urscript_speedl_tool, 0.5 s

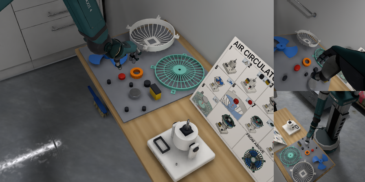R -46 776 829, -3 99 15, 76 -8 64, 42, tips 15 18 125, 21 75 125, 4 75 125. Base. Camera 926, -1 75 66, 100 1 0

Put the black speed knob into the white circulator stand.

speedl(in_tool([-0.071, 0.111, -0.039, 0.12, -0.02, 0.20]), a=5)
rq_move(143)
set_thumb([0.000, 0.000, 0.000])
set_index([0.000, 0.000, 0.000])
set_middle([0.000, 0.000, 0.000])
set_base([0.000, 0.000, 0.000])
